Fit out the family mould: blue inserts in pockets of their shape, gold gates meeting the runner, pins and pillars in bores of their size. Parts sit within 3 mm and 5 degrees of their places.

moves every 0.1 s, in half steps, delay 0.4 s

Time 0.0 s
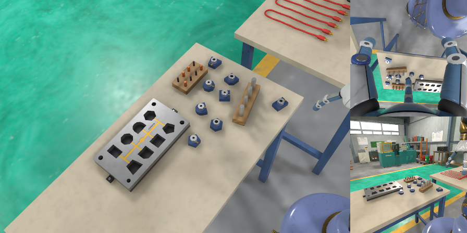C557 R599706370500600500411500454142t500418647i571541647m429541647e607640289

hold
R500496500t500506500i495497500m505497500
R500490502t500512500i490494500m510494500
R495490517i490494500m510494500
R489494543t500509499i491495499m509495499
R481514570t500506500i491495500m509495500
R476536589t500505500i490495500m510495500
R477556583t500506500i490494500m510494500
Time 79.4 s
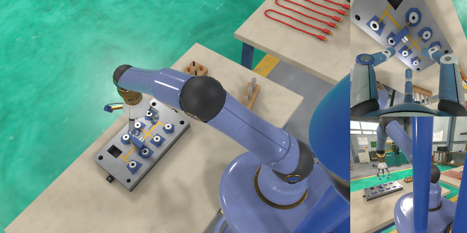C557 R447746402500600500547500588068t500457646i536521647m464521647e500646351

R502510500m499500500
hold
hold
hold
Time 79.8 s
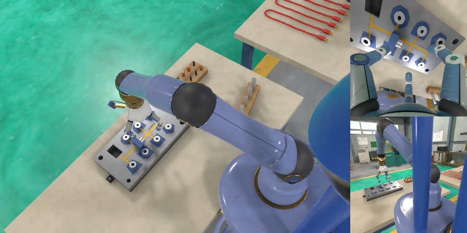C557 R447754403501600500568499573089t500447646i545526647m455526647e496651351

hold
R498520498
R499538496498500502500
R499538496
R500524500
R502514500
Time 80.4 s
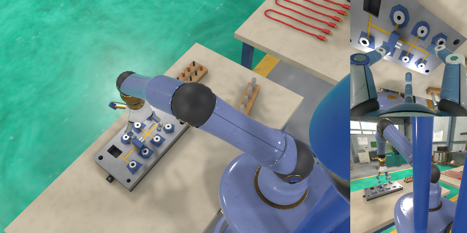C557 R447754403500600501568499574089t500447646i546527647m454526647e495651351

R500508500
R500504500
hold
hold
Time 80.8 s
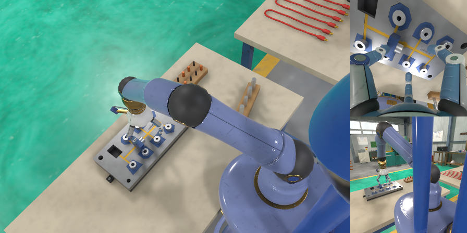C557 R447761402500600499568500574089t500447646i546527647m454526647e493654352

R500502500
R500504500
hold
hold
hold
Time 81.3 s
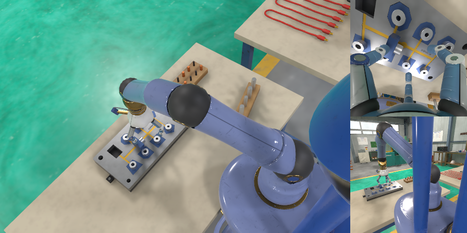C557 R447762402500600499568501574090t500447646i546527647m454526647e493654353

hold
Rt500501501
R497502495
R493502493
R491502491
R492502489t500498500
R492504489
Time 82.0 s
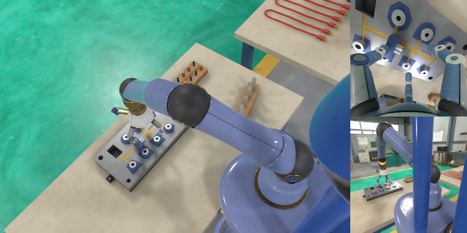C557 R447763402499600499568501574090t500447646i546527647m454526647e493654353

R491504491t500497500
R489504490
R490504488
R491506491
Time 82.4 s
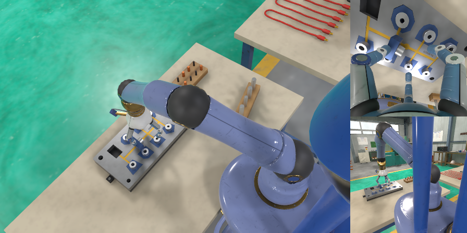C557 R445763401499600499568501574088t500449647i546527647m454526647e492654352

R493506491
R493506491
R491504491
R489500490t500501500
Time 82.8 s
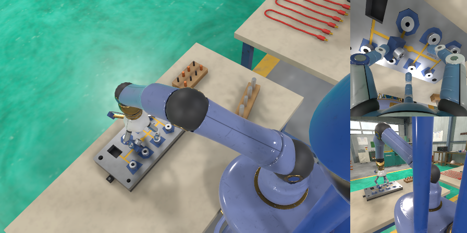C557 R443763398500600499568501574090t500446647i546527647m454526647e491655351

R490494488t500502500
R493484493
R498476498
R500468500
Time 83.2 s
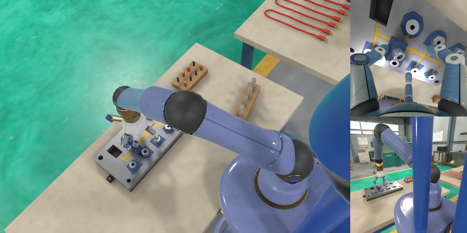C557 R441764396500600499568501574091t500445647i546527647m454526647e490656350

R500464500
R500470500
R500480500
hold
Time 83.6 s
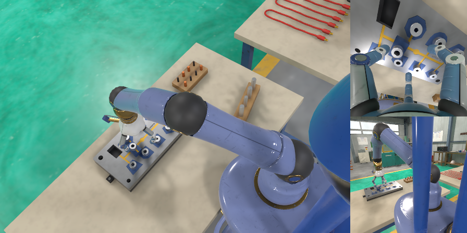C557 R440762395500600500568501574089t500447647i546527647m454526647e491655349

R500496500
hold
hold
hold
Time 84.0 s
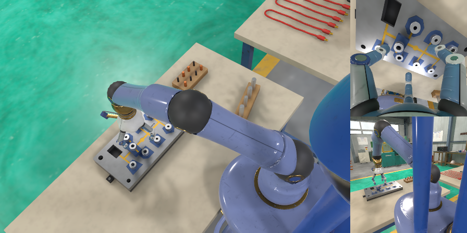C557 R440756395500600500568501574089t500447647i546527647m454526647e493653348

R496498497500494500500t500505500i496497500m505497500
R493496491500482500500t500511500i491494500m510495500
R485496481500462500500t500511500i490494500m510494500
R478500474500446500500t500510500i490495500m509495500
R477508476500450500500t500509498i488493497m512493497
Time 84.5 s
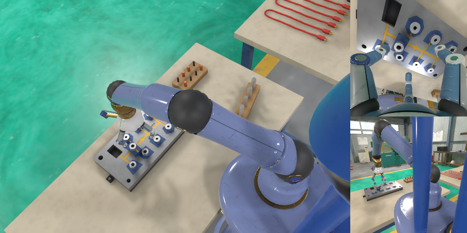C557 R440755395500600500567501574089t500447647i546527647m454526647e493653348

R482514483500462500500t500502500i498499500m501499500
R491516491500478500500t500507498i492495498m508496498
R498512498t500499500i502501501m498501501
hold
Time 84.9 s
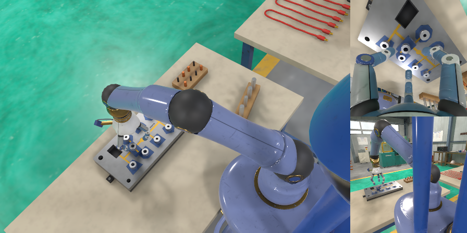C557 R436755391500600500543500590065t500460647i535520647m465520647e493653348

Rt500497501
R500500500m498501501
hold
hold
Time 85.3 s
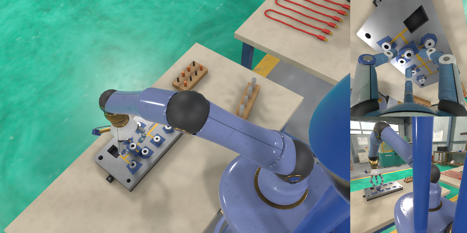C557 R434758389500600500530500595054t500464646i530517646m470517646e492654348

R500512500t500505500i495497500m505497500e493508495
R500522500t500511500i490495500m510494500
R500526500t500512500i490494500m511494500
R502524502t500512500i490494500m511494500
R502520500t500512500i490494500m511494500
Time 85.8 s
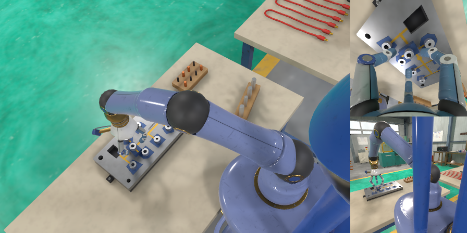C557 R434758389500600500531500595059t500462647i532518646m467519647e492654348

R500512500t500504499i494497498m506496498
R500504500t500515493i481489490m519488489
Rt500524486i470482478m531482477
Rt500525486i470483478m531483477
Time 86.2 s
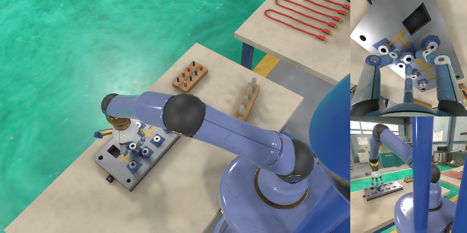C557 R434764389500600500531500595033t500476647i521512647m479512647e490657348

Rt500521488i474486482m527485481
R500496500t500521489
R500492500
R500488500
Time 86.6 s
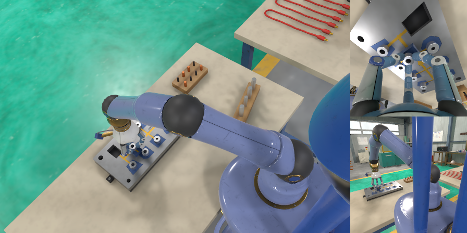C557 R434765389500600500531500595019t500482645i515508645m485508645e489658349

R500484500
R490478500
R474470500500498500500t500523486i470484478m530482478
R441464499500494500500t500526483i467482474m533481473
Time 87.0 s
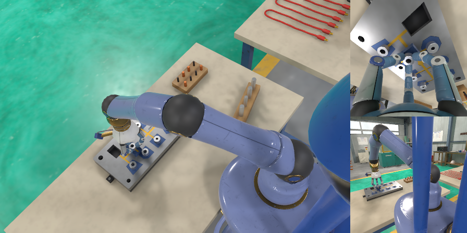C557 R434764389500600500531500595019t500483645i515508645m485509645e489657348

R417466499500492500500t500529481i464481470m535479469
R421492500500494500500
R441518499500496502500
R469524501
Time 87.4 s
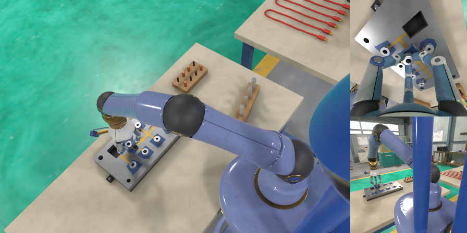C557 R430759389500600500529500596019t500483645i515508645m485509645e490657348

R490518500
R500508500
hold
hold
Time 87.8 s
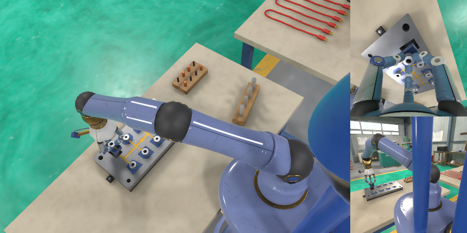C557 R416759389500600500525500597018t500483645i515509644m485509645e483668351

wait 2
R502504500500506500500
R502510500500514500500
R502512500500514500500
R502510500500508500500
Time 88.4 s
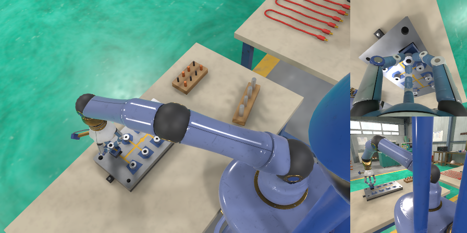C557 R415761389500600500525500597018t500483645i515509644m485509645e482670352

R502508500
R500506500
R500506500
R500506500
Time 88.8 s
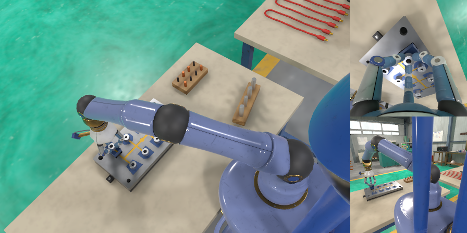C557 R415763389500600500532500595018t500483645i515509644m485509645e481671351

R500510500
R500514500
R500514500
R500512500
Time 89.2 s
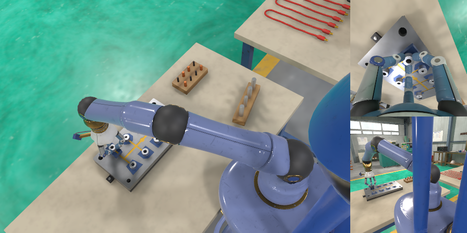C557 R415765389500600500533501594018t500483645i515509644m485509645e481671351

R500508500
R500504500
R500502500
hold
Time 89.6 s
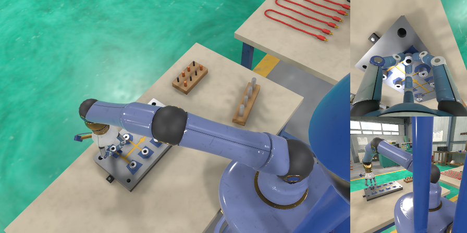C557 R415768389500600500533500594018t500483644i515509644m485509645e480673352

hold
R500502500t500515492i480489488m520488488
Rt500499500i499500500m501500500
Ri501500500m499500500
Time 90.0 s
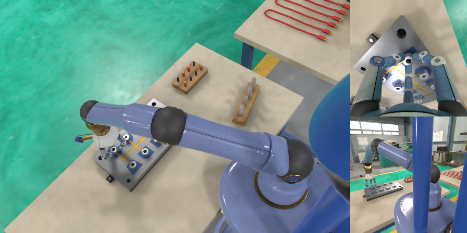C557 R415770389500600500533500594018t500483644i515509644m485509645e480674352

R500498500t500499500i501501500m499501500
R500490500t500499500i501501500m499500500
R502476500t500498500i501501500m499501500
R502456500t500497499i502501499m498501499
R505446505500502500500t500498500i502501500m497502500
R521458524500504500500t500497501i504502501
R541478545500504500500t500497502m497502501
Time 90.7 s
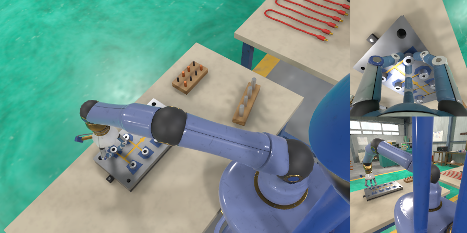C557 R415769389500600500533500594024t500480645i517510645m482510646e480673352

R568492572498506500500t500497501i503502501
R586498593500510498500t500497501i502501501m498501501
R593500602500512498500i502501501
R595500602500510498500e526480543
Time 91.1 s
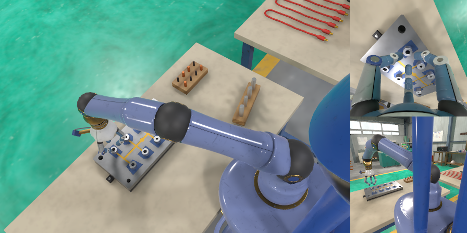C557 R417760391499600500535500594029t500478645i519511645m480511645e483668352

R597498603500510500500
R597498603500510500500
R595500604500510498500
R595500604500512498500
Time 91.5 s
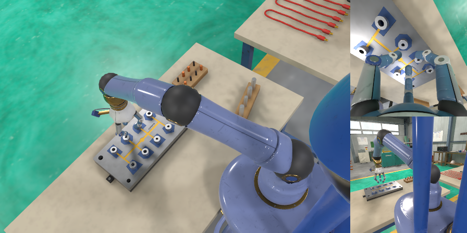C557 R434759409499600500540501591035t500474646i522513646m478513646e489661360

R595500604500512498500
R597500603502510500500
R593504600502510500500
R584506593500510498500
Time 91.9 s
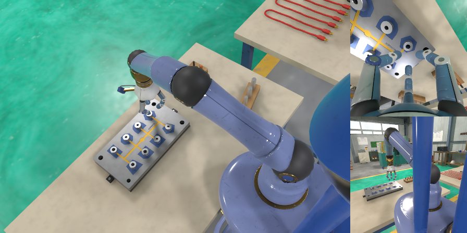C557 R454759431499600499547501588036t500474647i523513647m478513647e495658371

R564508571500508498500
R541508545
R521504520
hold
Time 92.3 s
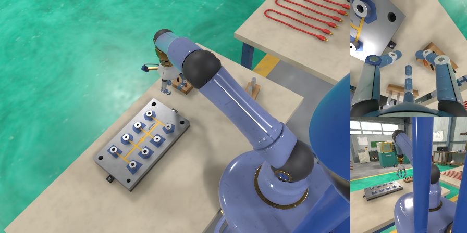C557 R475759452499600500554501584036t500474647i523513647m478513647e502660384

R500500500
hold
hold
hold
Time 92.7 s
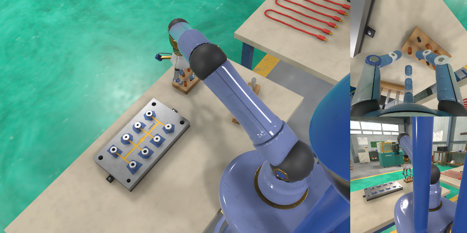C557 R485761463500600499557500582036t500474647i523513647m478513647e505664392

hold
R498512502t500505500i495497500m504498500
R495524503
R495532503t500505500m504498500
R498532502t500505500i495497500m505497500
R500526500t500505500i495497500
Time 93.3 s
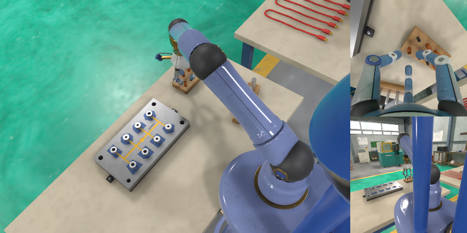C557 R485761463500600500557500582036t500474647i523513647m478513647e505664392

R500518500t500505500i495497500m505497500
Rt500505500i495497500m505497500
Rt500505500i495497500m505497500
Rt500505500i495497500m505497500
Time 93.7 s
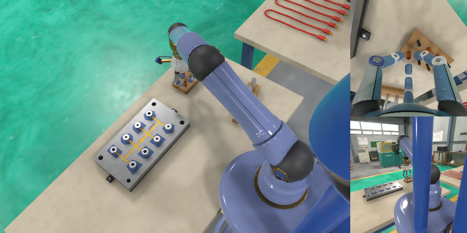C557 R484767464500600500557500582025t500480647i518510647m482511647e504667394

Rt500505500i495497500m505497500
R500490500t500501500i498499499m502499499
R500478498t500506496i491495494m509495494
R500450498t500512493i484491489m516491489
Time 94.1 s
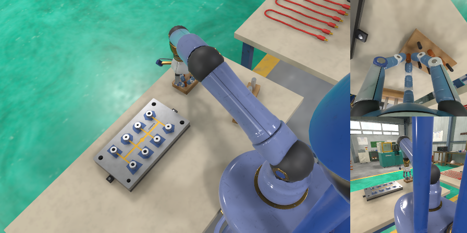C557 R484769464500600500557500582012t500486647i512507647m487507647e504668394

R497428493t500515491i480489486m519489487e504468476
R486428471500498500500i481489487
R470446445500494500500
R455470414500490500500
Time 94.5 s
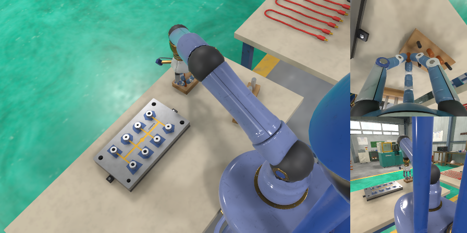C557 R484767464500600500557500582008t500488647i510506647m489506647e504667394

R441488389500488500500
R435496376498486500500
R433498374498486498500
R435500374498486498500
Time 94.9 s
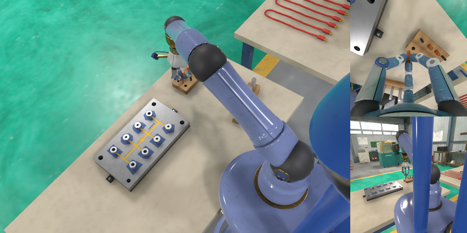C557 R481754458500600500555500583006t500489646i509505646m490506646e504659386

R433500372498486500500
R433500372498486500500
R433500374500486500500
R433498374500486500500
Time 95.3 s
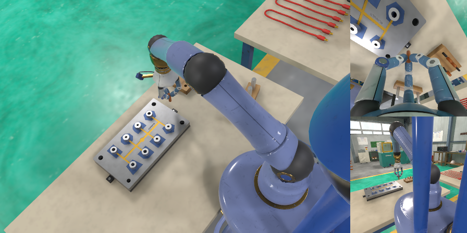C557 R468752433500600501547500588006t500489646i509505646m490506646e502650370

R435500376498486500500e488502437
R436504380498486500500
R441508385498488500500
R455506414500490500500
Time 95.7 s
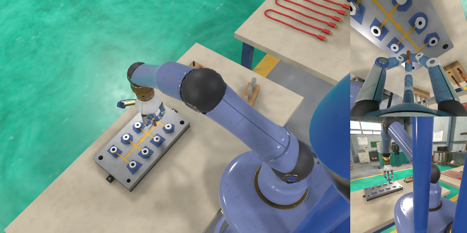C557 R453753406500600501537499593006t500489646i509505646m490506646e501646355

R472506445
R486504475
R495502493498498502500
hold
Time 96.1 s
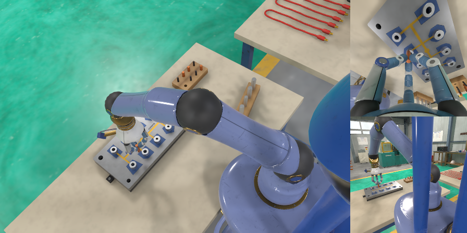C557 R439753381500600500528500596006t500489646i509505646m490506646e498648343

hold
hold
hold
hold
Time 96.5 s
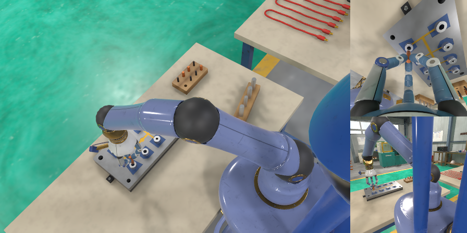C557 R435754373500600500526500597006t500489646i509505646m490506646e496649340

hold
R498506500
R496512501500500502500
R496514501
R500512502
R500510500
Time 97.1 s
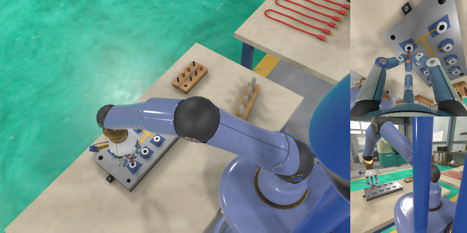C557 R435754373500600500525500597006t500489646i509505646m490506646e496649340

R500508500
R500508500
R500506500
R500506500
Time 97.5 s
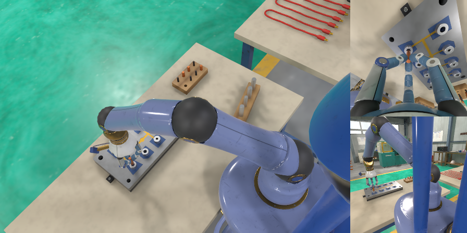C557 R434757373499600500525501597006t500489646i509505646m490506646e495650340

R500504500
hold
hold
R500504500
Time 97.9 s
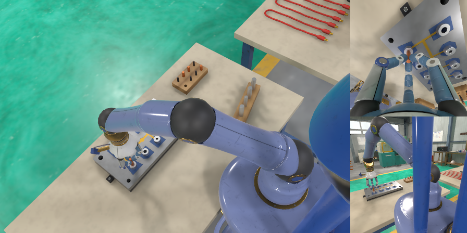C557 R434759373499600500525501597006t500489646i509505646m490506646e494651341

R500510500
R500518500
R502520500
R502518500
R500514500
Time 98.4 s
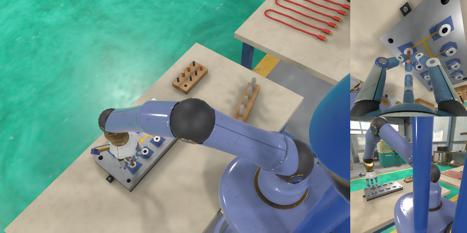C557 R434760373499600500525501597006t500489646i509505646m490506646e494651341

R500508500
R500504500502500502500
R500502500
R500500500500500500500
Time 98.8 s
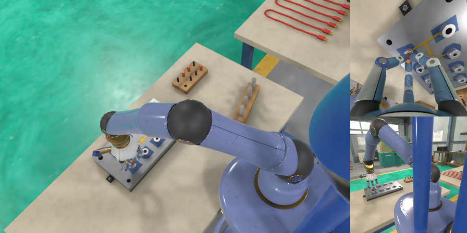C557 R434764373499600500525501597006t500489646i509505646m490506646e493653341

hold
hold
R500502500t500510495i486492492m514491492
Rt500503498i495497497m505497497
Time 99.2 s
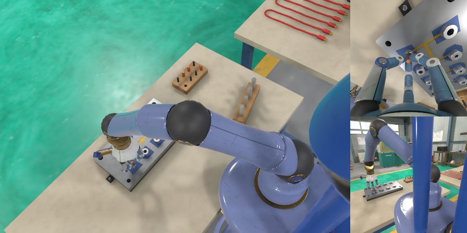C557 R434765373498600500525500597006t500489646i509505646m490506646e492653341

Rt500499500i501500500m499500500
R502500500t500499500i501501500m499501500
R502498500t500498500i502501500m499501500
R500494500t500498500i502501500m498501500
R500484500t500494500i506503500m495503500
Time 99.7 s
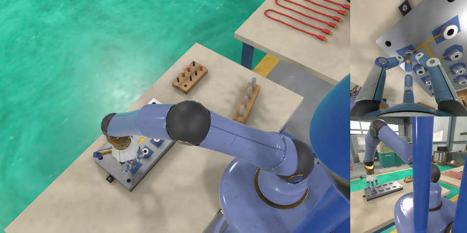C557 R434765373499600500525500597007t500488646i510505646m489506646e492654341

R502474502t500491500i508505500m492504500
R505466509
R509462522
R522474554
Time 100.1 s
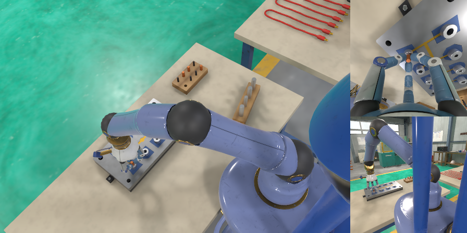C557 R434764373499600500525500597012t500486646i512507647m487507646e492653341

R536490589
R549498613
R553500624
R553500626
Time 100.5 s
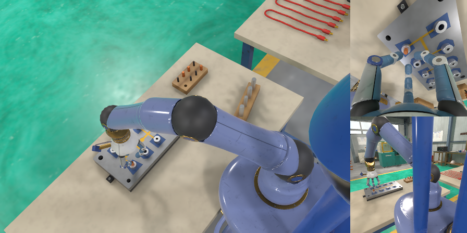C557 R436757377498600500525500597029t500477646i519511647m480511647e495650342

R553500626
R553500624500500498500
R555500626
R553500626e505528568
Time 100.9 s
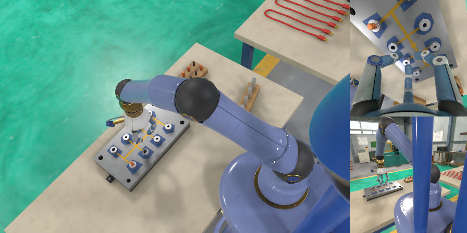C557 R446757401499600500525500597030t500477646i520511647m480511647e497649353

R553500626e507534570
R553502626e510538575
R553504626
R551512622
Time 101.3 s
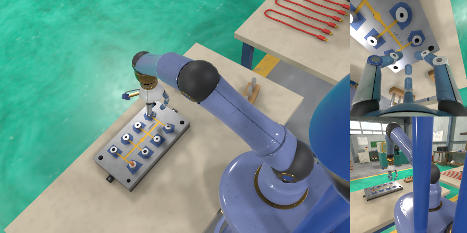C557 R458757427500600499525501597030t500477646i520511647m480511647e499653368

R547520613
R537524585
R524522554
R510514524502500500500
